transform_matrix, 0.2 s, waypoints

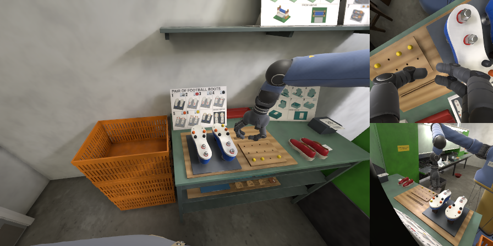R 700 -111 143, 0 4 -100, 4 100 4, 16, tips 0 -20 159, 15 19 160, -15 19 160. Base. Camera 136 27 639, 72 29 -64, 37 -93 0
matrix: -0.999 0.038 0.003 0.700 0.038 0.998 0.044 -0.111 -0.001 0.044 -0.999 0.143; gripper: 0.016; thumb: 0.000 -0.020 0.159; index: 0.015 0.019 0.160; middle: -0.015 0.019 0.160
base: 0.000 0.000 0.000

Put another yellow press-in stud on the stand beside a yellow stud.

matrix: -0.998 0.062 -0.003 0.680 0.062 0.998 0.024 -0.154 0.004 0.023 -1.000 0.118; gripper: 0.017; thumb: 0.000 -0.020 0.158
